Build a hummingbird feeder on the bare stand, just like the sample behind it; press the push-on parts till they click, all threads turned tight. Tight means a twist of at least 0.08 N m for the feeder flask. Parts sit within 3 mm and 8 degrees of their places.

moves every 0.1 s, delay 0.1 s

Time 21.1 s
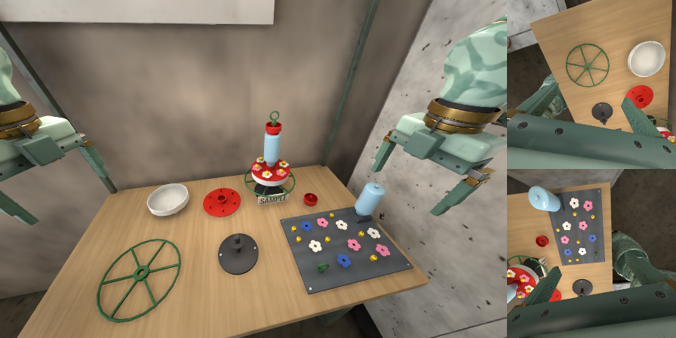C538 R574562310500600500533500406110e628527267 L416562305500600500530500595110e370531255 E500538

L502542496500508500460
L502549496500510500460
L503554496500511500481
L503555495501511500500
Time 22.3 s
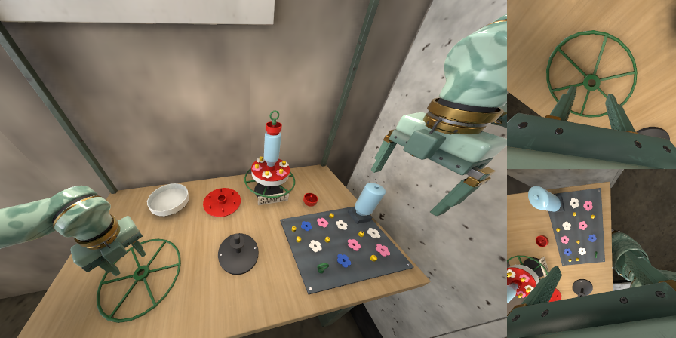C538 R574562310500600500533500406110e628527267 L419624300500600499568500574052e368550253 E500538

L500515500
hold
hold
hold
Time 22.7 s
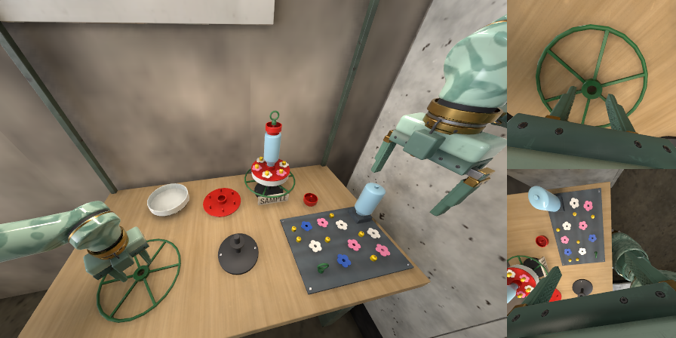C538 R574562310500600500533500406110e628527267 L420632299500600500570500571052e368552255 E500538

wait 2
L501507500
L501514500499501500500
L501516500
L500513500
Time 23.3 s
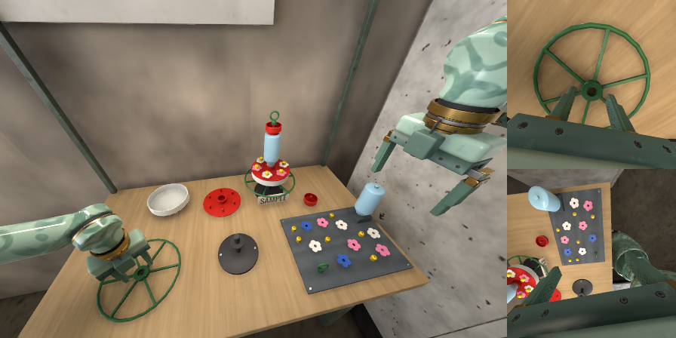C538 R574562310500600500533500406110e628527267 L420635300500600499570500571052e369553256 E500538

L500507500
hold
hold
L500500499500500500460
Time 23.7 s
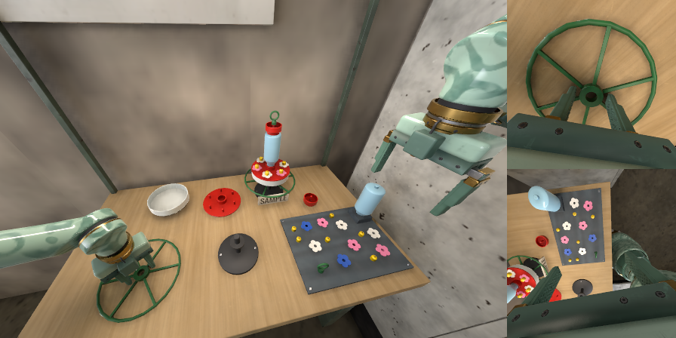C538 R574562310500600500533500406110e628527267 L420639300500600499571500571052e370554257 E500538

L500500499500500500460
L500499499500500500462
hold
L501497500
L503487501
